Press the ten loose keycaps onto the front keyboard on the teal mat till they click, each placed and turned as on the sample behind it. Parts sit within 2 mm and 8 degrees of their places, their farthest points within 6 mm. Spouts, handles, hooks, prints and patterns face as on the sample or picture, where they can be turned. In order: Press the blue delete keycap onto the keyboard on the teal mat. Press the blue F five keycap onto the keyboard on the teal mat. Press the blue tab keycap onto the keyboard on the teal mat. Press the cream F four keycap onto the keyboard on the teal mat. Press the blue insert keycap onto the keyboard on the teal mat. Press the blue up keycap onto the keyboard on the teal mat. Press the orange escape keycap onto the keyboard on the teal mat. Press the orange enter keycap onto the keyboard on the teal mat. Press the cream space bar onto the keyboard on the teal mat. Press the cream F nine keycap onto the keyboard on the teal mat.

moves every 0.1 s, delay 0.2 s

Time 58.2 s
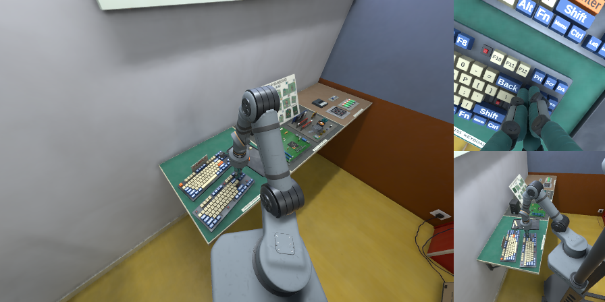C548 R512690372500600501453499588002e523561350

hold
R500502500
R501494500500500500525
R504486503
R509482506500501500500
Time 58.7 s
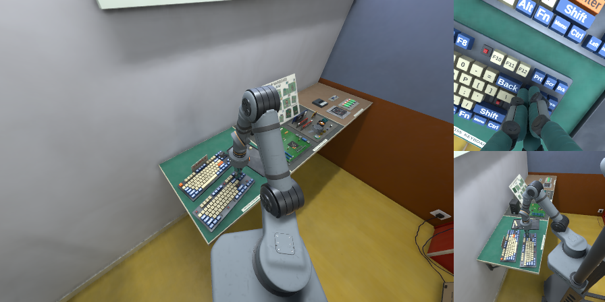C549 R513689371500600500453500588002e523561348

R516484514500503500500
R523488523500504500500
R529493529499505500500
R533498531500505500500
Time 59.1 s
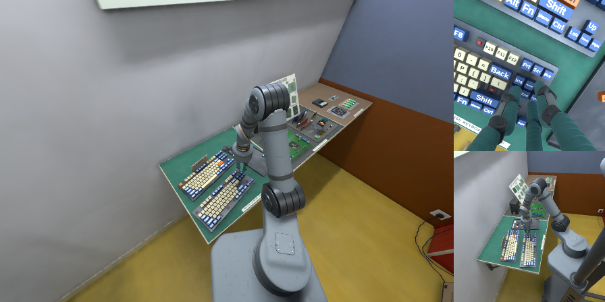C548 R518682376500600500455500589027e528557345

R534500532500505499500
R534501533500505499500
R533503533501506500500
R533506532501506500500
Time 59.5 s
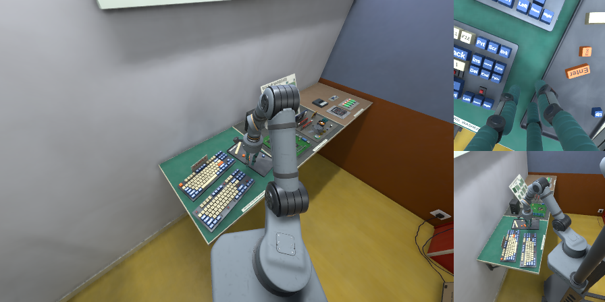C548 R532681389500600499462501592027e537561351

R534509532501505500500
R533512532501505499500
R531513530501505499500
R526513526501504500500
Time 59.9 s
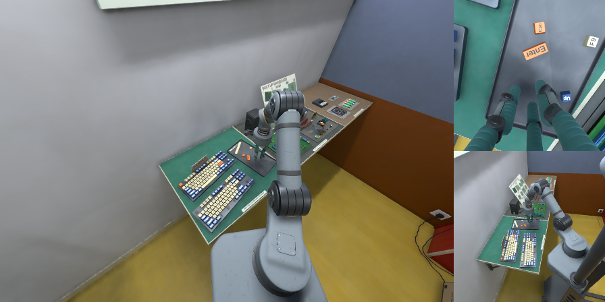C548 R546684404499600499470501595027e546569359

R519511519501503500500
R512508512
R505503505
R501501501
